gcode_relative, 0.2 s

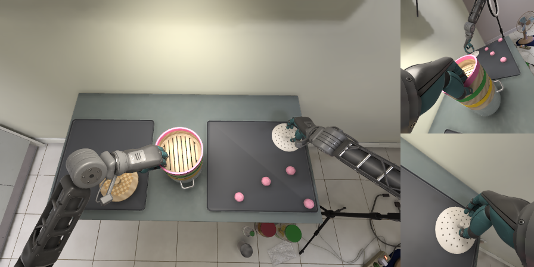R 514 -392 56, 0 0 -100, 100 -1 0, 44, tips 15 17 125, 23 76 126, 6 76 125, -10 40 66. L 345 128 205, 8 -19 -98, -40 89 -21, 0, tips 16 -37 124, 21 -53 126, 4 -50 125, -13 -50 122. Base. Head 0 69. Camera 216 0 817, 36 0 -93, 0 -100 0

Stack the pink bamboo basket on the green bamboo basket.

T1 G91 G1 X0.1 Y-0.2 Z-11.3 A0.0 B0.0 C0.0 S31.6
T1 M100 (thumb) 0.0 2.9 0.0
T1 M100 (index) 0.0 -3.5 0.0
T1 M100 (middle) 0.0 -2.5 0.0
T2 G91 G1 X-0.1 Y-0.1 Z-0.5
T2 M100 (thumb) 5.2 25.5 11.7
T2 M100 (index) 1.4 -19.8 9.8
T2 M100 (middle) -0.4 -5.6 3.0
T2 M100 (ring) -1.3 -6.2 2.9
